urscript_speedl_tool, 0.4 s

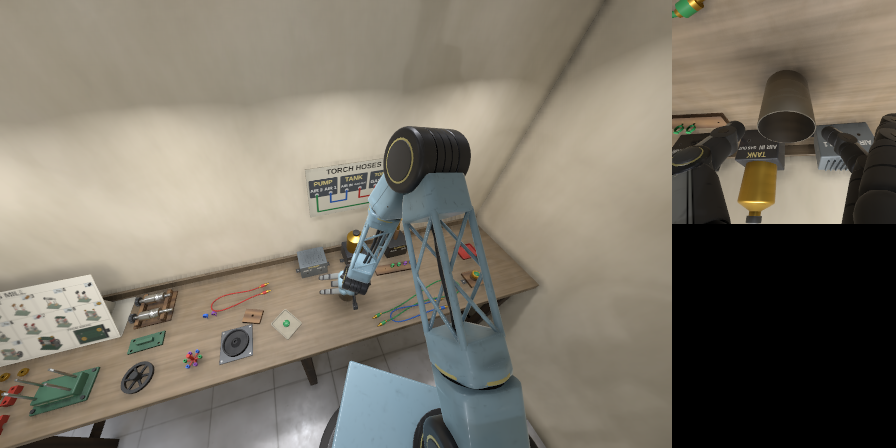R 60 908 527, -3 88 47, -100 0 -6, 105, tips 0 -66 176, 30 123 159, 0 63 178, -30 125 157. Base. Head 15 45. Camera 1828, 0 71 71, 100 0 0

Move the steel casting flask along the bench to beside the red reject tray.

speedl(in_tool([-0.001, 0.000, 0.062, 0.00, 0.00, 0.00]), a=5)
rq_move(78)
set_thumb([0.000, 0.000, 0.000])
set_index([0.000, 0.001, -0.003])
set_middle([0.000, 0.000, 0.000])
set_ring([0.000, 0.000, 0.000])
set_base([0.000, 0.000, 0.000])
set_head([0.00, 0.00])
